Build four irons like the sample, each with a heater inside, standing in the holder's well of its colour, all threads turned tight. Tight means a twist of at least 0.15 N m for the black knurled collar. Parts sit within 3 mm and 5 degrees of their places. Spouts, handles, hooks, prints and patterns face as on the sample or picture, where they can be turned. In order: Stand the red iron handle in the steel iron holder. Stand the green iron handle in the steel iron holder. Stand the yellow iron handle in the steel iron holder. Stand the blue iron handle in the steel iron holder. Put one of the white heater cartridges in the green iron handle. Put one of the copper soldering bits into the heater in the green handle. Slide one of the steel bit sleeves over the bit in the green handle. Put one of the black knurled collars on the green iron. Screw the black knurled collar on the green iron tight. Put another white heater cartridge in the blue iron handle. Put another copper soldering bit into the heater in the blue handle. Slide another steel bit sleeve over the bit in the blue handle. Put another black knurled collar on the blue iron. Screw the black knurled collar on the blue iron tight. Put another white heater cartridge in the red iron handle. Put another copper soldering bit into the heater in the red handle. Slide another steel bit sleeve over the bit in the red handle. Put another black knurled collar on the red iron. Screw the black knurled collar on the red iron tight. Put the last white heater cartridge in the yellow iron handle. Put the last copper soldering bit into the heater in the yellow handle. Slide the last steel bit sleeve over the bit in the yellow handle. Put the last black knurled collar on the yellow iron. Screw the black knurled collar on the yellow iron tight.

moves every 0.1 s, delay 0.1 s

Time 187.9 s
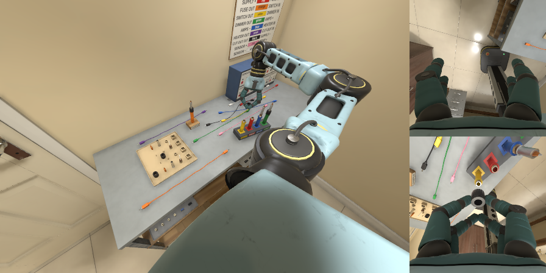C549 R559600383491597476595500468017t518484630i519517631m481506627r481495627e585550323 L393573227500600500562500579112t519566631i519434631m481434631r481566631e404531152 E448550

R547494512501497499500
R540496510
R532499508500498499500
R524502506
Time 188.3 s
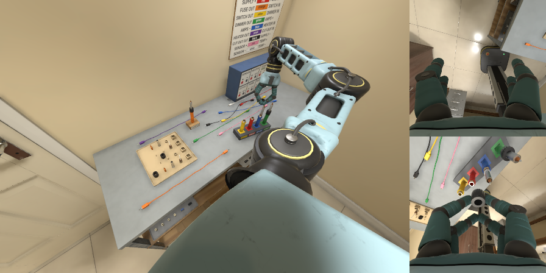C549 R574599387492597476595500470017t518484630i519517631m481506627r481495627e584549324 L393573227500600500562500579112t519566631i519434631m481434631r481566631e404531152 E448550

R515504503
R507505501
hold
hold
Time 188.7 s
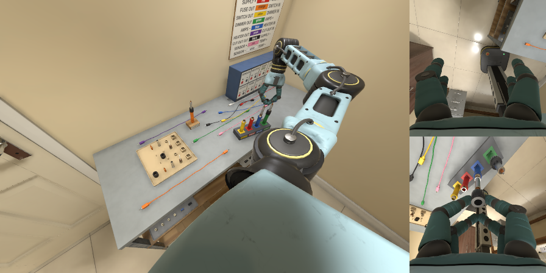C549 R578601388493597476596500471017t518484630i519517631m481506627r481495627e583550325 L393573227500600500562500579112t519566631i519434631m481434631r481566631e404531152 E448550

R500500499
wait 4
R499499498
R499499497
R499499497
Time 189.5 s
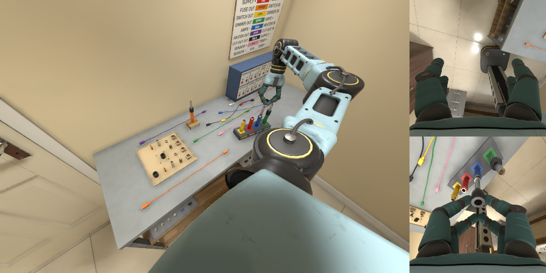C549 R578601388493597476596499471017t518484630i519517631m481506627r481495627e583550325 L393573227500600500562500579112t519566631i519434631m481434631r481566631e404531152 E448550

hold
hold
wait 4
R500500497501500501500
R500501497
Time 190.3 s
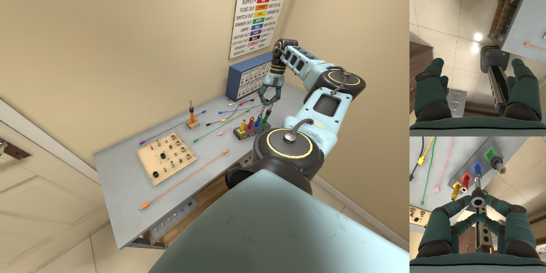C549 R578601388493597476596500471017t518484630i519517631m481506627r481495627e584549324 L393573227500600500562500579112t519566631i519434631m481434631r481566631e404531152 E448550

R500503497
R500505498
R500508498t500514495i500477489
R500510498
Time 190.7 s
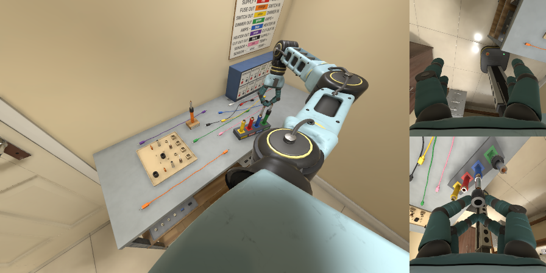C549 R578603388492597477596500471017t518484630i519517631m481506627r481495627e584550324 L393573227500600500562500579112t519566631i519434631m481434631r481566631e404531152 E448550

R500510498
R500510499
R500510499
R500509499
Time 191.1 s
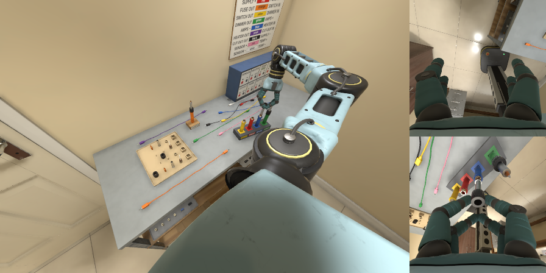C549 R578607388493597477596500471017t518484631i519517630m481506627r481495627e584550324 L393573227500600500562500579112t519566631i519434631m481434631r481566631e404531152 E448550

R500508499
R501506498
R501505498
R501505499
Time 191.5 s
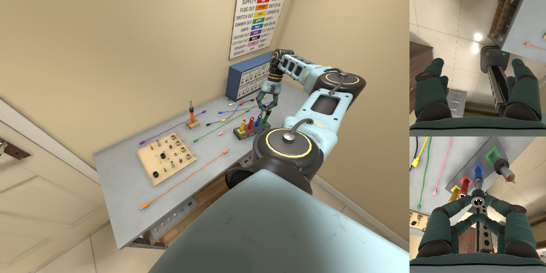C549 R578610388493597477596500471017t518484631i519517630m481506627r481495627e584550324 L393573227500600500562500579112t519566631i519434631m481434631r481566631e404531152 E448550

R500504499
R500504499
R500504499
hold
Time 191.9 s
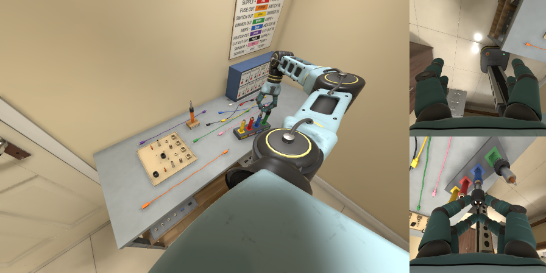C549 R578611388493597477596500471017t518484631i519517630m481506627r481495627e584550325 L393573227501600500562500579112t519566631i519434631m481434631r481566631e404531153 E448550

hold
hold
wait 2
R501500499
R501498499
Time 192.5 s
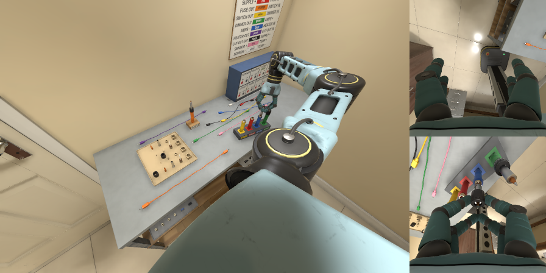C549 R578611388493597478596500471017t518484631i519517630m481506627r481495627e584550325 L393573227501600500562500579112t519566631i519434631m481434631r481566631e404531153 E448550

R501496499
R500494499
R500494498
hold
